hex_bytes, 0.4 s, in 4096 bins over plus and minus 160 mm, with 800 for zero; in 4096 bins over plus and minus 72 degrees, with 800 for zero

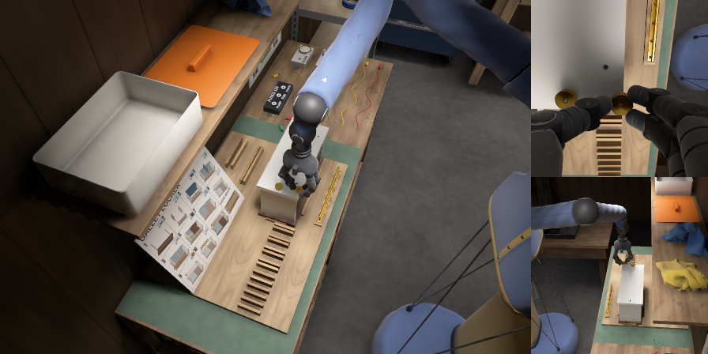R 101 1084 790, 2 100 0, 91 -2 -42, 15, tips 0 -20 177, 15 18 178, -15 18 178. Base. Camera 1332, -1 79 61, 100 1 0

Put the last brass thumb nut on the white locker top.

C5C6CC7798167EF646FF1800800800800800800800800800800800800
